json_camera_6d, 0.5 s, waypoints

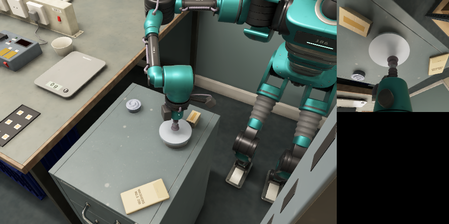R 20 47 818, -5 71 71, 28 69 -67, 40. Camera 700, -1 -67 -74
{"arm": {"position": [0.020, 0.047, 0.818], "rotation": [0.959, -0.167, 0.230, 0.280, 0.688, -0.669], "gripper": 0.040}}

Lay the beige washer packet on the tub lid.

{"arm": {"position": [-0.049, 0.158, 0.708], "rotation": [0.960, -0.183, 0.211, 0.278, 0.692, -0.666], "gripper": 0.040}}
